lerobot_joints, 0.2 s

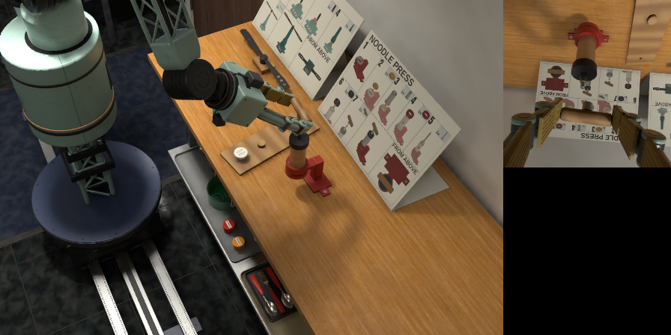R joints 76 34 115 77 50 -137, 452 -664 1099, 77 0 -64, 4 100 4, 83. Torso joints 161. Camera -124 -1591 2241, 28 56 -78, 90 -44 0
{"j1.pos": 76.2, "j2.pos": 34.5, "j3.pos": 115.1, "j4.pos": 77.5, "j5.pos": 49.6, "j6.pos": -136.6, "grip.pos": 47, "t1.pos": 160.7}

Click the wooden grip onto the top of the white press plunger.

{"j1.pos": 76.8, "j2.pos": 36.1, "j3.pos": 114.1, "j4.pos": 77.7, "j5.pos": 50.0, "j6.pos": -141.5, "grip.pos": 40, "t1.pos": 160.8}
